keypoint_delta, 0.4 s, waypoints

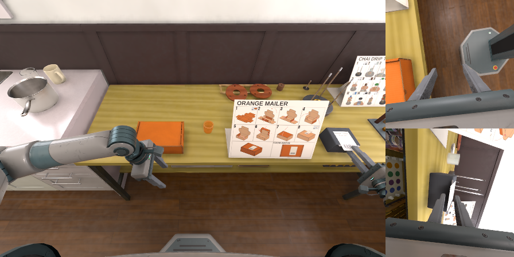R 764 707 414, 3 18 98, 0 -98 18, 26. L -119 647 268, 31 95 0, -1 0 -100, 72. Base. Head 0 52. Camera 1585, 0 79 61, 100 0 0

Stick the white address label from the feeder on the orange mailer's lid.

R499502506502474505502524496 L500500499500499501500500501 B500500500
